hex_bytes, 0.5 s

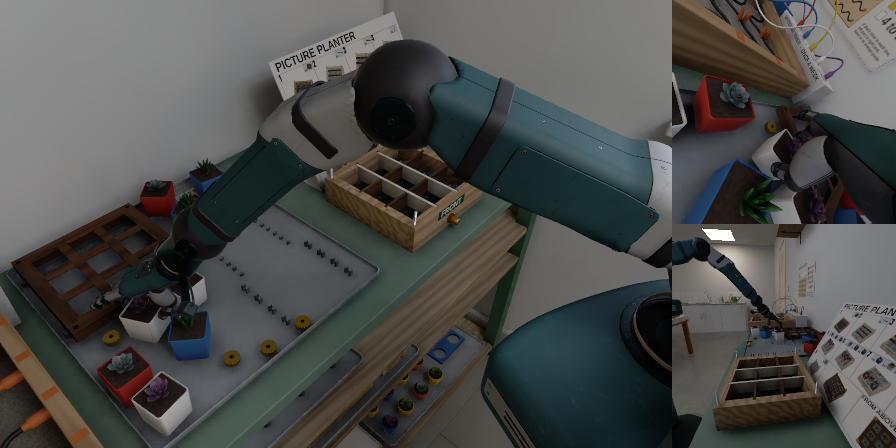R -296 674 573, 1 99 17, -99 -1 13, 70, tips 17 41 121, 27 143 97, 4 108 125. Base. Camera 730, -1 65 76, 100 1 0

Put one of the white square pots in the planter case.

78B7F88197223E93436DF800800800800800800800800800800800800
